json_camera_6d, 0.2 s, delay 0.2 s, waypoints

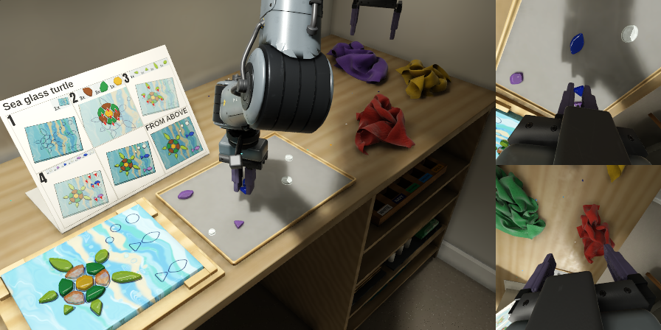R 339 -363 1221, 1 79 61, 95 18 -24, 94. L -9 47 1012, 1 80 61, 94 20 -27, 18. Base. Camera 708, -1 -80 -61
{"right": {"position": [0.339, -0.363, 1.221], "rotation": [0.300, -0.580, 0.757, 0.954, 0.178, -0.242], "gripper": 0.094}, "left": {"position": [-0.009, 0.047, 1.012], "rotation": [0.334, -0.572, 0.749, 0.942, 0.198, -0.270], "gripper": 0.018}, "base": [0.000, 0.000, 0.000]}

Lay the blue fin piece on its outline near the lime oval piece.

{"right": {"position": [0.339, -0.363, 1.221], "rotation": [0.300, -0.581, 0.757, 0.954, 0.177, -0.242], "gripper": 0.094}, "left": {"position": [-0.109, 0.075, 0.947], "rotation": [0.340, -0.570, 0.748, 0.940, 0.199, -0.276], "gripper": 0.008}, "base": [0.000, 0.000, 0.000]}
